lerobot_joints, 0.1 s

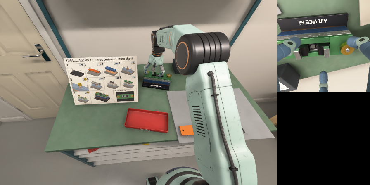R joints -4 46 67 -2 55 -34, 660 43 133, 13 -1 -99, 77 64 9, 90, tips 0 -53 147, 46 27 147, -45 26 147. Torso joints 315. Base. Head -5 52. Camera 44 204 700, 61 -5 -79, -9 -100 0
{"j1.pos": -4.2, "j2.pos": 46.4, "j3.pos": 66.5, "j4.pos": -2.0, "j5.pos": 55.2, "j6.pos": -34.3, "grip.pos": 63, "thumb_x.pos": 0.0, "thumb_y.pos": -52.7, "thumb_z.pos": 146.5, "index_x.pos": 46.3, "index_y.pos": 26.8, "index_z.pos": 146.7, "middle_x.pos": -45.4, "middle_y.pos": 25.7, "middle_z.pos": 146.8, "t1.pos": 314.8, "forward.pos": 0.0, "left.pos": 0.0, "turn_left.pos": 0.0, "pan.pos": -5.1, "tilt.pos": 52.0}

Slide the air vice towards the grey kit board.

{"j1.pos": -4.9, "j2.pos": 51.4, "j3.pos": 57.1, "j4.pos": -1.1, "j5.pos": 64.0, "j6.pos": -26.9, "grip.pos": 63, "thumb_x.pos": 0.0, "thumb_y.pos": -52.9, "thumb_z.pos": 146.5, "index_x.pos": 46.3, "index_y.pos": 26.2, "index_z.pos": 146.7, "middle_x.pos": -45.5, "middle_y.pos": 25.9, "middle_z.pos": 146.8, "t1.pos": 314.8, "forward.pos": 0.0, "left.pos": 0.0, "turn_left.pos": 0.0, "pan.pos": -5.1, "tilt.pos": 52.0}
